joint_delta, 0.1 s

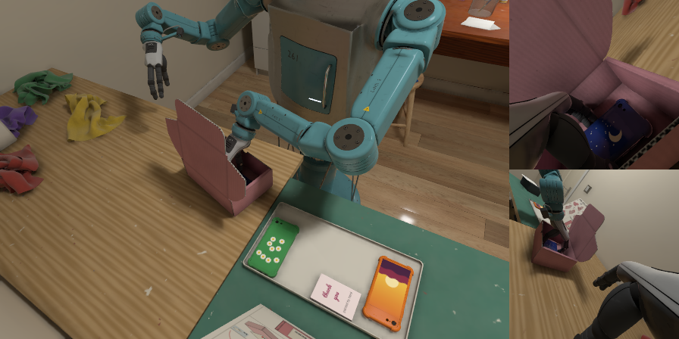R joints 11 47 20 116 86 -83 -34, 438 -333 153, 17 20 -97, 62 74 26, 96, tips 15 -12 123, 21 102 126, 4 106 125. L joints 74 15 -95 106 26 -90 95, 466 1 19, 2 0 -100, -100 -1 -2, 69, tips 15 -4 125, 21 -88 125, 4 -88 125. Torso joints 271. Base. Camera 757 484 664, -42 -52 -75, -73 68 -6

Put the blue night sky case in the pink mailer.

Rt500501500i500504499m500500500 L500501500501500500500503t500502500i500498500m500498500 B500500500
